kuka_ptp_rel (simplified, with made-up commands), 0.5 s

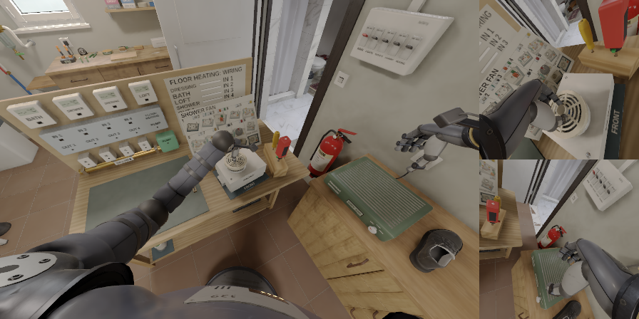R joints 89 88 -75 121 73 -74 43, 471 -401 388, 0 1 -100, 99 -14 0, 61, tips 16 9 124, 21 85 125, 4 85 125, -13 85 122, -27 87 109. L joints 34 14 -36 93 11 -81 32, 604 95 156, 0 0 -100, -100 8 0, 10, tips 14 -29 125, 15 -64 126, 7 -45 63, -11 -43 56, -22 -42 51. Torso joints 810. Base. Head 8 50. Camera 127 10 717, 64 9 -77, 14 -99 0

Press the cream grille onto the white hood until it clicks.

R: GRIP(60.8)
L: PTP_REL {A1 -1.23, A2 0.01, A3 -0.36, A4 -1.03, A5 -0.76, A6 2.09, A7 0.24}
L: GRIP(0.0)
L: SET_thumb({thumb_x 0.0, thumb_y -1.0, thumb_z 0.0})
L: SET_index({index_x 0.0, index_y 1.0, index_z 0.0})
